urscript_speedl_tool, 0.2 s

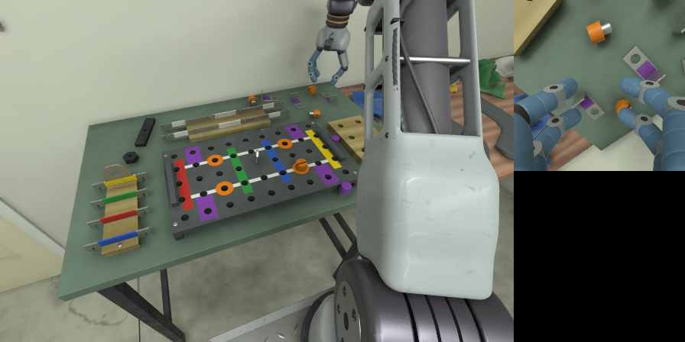R 221 371 760, 0 100 0, -93 0 38, 41, tips 18 -29 147, 18 29 147, -18 28 147, -18 -28 147. Camera 461, 0 73 68, 100 0 0

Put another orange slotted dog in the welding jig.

speedl(in_tool([-0.146, 0.139, 0.081, 0.00, -0.02, 0.57]), a=5)
rq_move(172)
set_thumb([0.000, 0.000, 0.000])
set_index([0.000, 0.000, 0.000])
set_middle([0.000, 0.000, 0.000])
set_ring([0.000, 0.000, 0.000])
